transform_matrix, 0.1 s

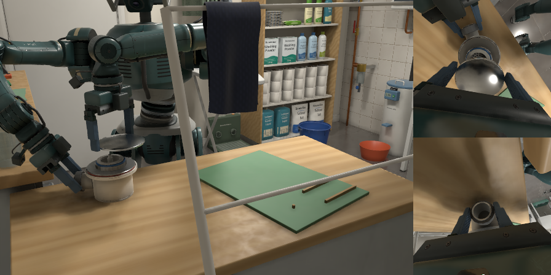R 516 -126 35, -2 59 -81, -100 -4 0, 50. L 508 -33 143, 0 -1 -100, -86 52 -1, 107. Base. Camera 1381 179 444, -94 1 -33, 2 100 -2
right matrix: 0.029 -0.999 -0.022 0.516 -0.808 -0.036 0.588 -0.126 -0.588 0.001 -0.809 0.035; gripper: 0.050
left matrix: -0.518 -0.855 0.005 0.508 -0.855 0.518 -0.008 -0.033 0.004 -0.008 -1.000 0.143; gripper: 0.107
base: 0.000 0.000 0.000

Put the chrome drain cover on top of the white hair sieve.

right matrix: 0.029 -0.999 -0.022 0.516 -0.809 -0.037 0.587 -0.126 -0.587 0.001 -0.810 0.035; gripper: 0.040
left matrix: -0.519 -0.855 0.005 0.507 -0.855 0.519 -0.007 -0.038 0.003 -0.008 -1.000 0.143; gripper: 0.100
